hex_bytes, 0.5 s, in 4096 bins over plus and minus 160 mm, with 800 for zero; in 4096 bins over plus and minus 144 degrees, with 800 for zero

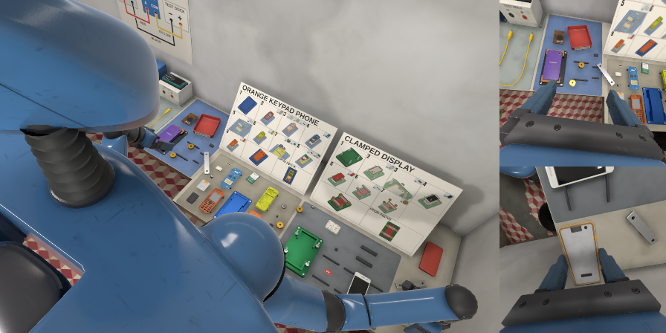R 563 987 195, 0 100 0, 55 0 83, 58. L -256 890 767, 39 77 51, 79 0 -61, 94. Base. Camera 1879, 6 80 60, 100 -8 0

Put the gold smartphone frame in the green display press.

80080080080080080082B800800800800800800000850BB37FD
